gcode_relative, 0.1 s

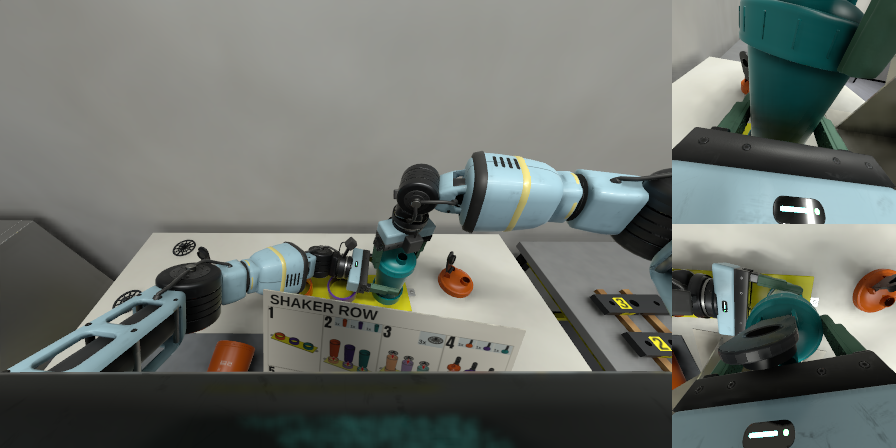R 430 -148 167, 1 0 -100, 27 -96 0, 95. L 428 -157 83, -18 -98 -9, -98 18 -1, 75. Base. Camera 100 0 616, 71 0 -71, 0 -100 0

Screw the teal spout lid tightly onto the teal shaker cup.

T1 G91 G1 X0.0 Y0.0 Z0.0 A0.0 B0.2 C-3.3 S77.9
T2 G91 G1 X0.5 Y0.0 Z-0.2 A0.0 B0.0 C0.0 S55.2
